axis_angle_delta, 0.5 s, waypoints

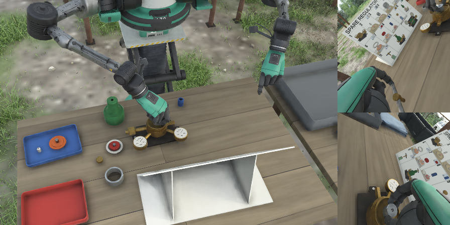R 527 -125 92, 0 -1 -100, 61 79 0, 20, tips 14 28 124, 24 63 125, 7 63 125, -10 42 56, -22 41 51. L 505 288 141, -1 0 -100, -82 57 1, 43, tips 15 -8 125, 15 -85 125, 6 -45 63, -10 -43 56, -22 -42 51. Base. Camera 1217 -322 982, -61 21 -76, 29 96 4

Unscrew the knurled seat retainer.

right position: -0.1 0.0 0.1; rotation: 0.00 0.01 1.00 55.2; gripper: 0.5; thumb: 0.2 1.3 -0.4; index: -0.2 -0.9 -0.3; middle: 0.0 -0.9 -0.3; ring: 0.0 0.0 0.0; little: 0.1 0.0 0.0
left position: -0.1 0.0 0.1; gripper: 2.8; thumb: 0.1 -1.3 0.0; index: 0.2 1.2 0.0; middle: 0.0 0.0 0.0; ring: 0.0 0.0 0.0; little: 0.1 0.1 0.0
base: 0.0 0.0 0.0
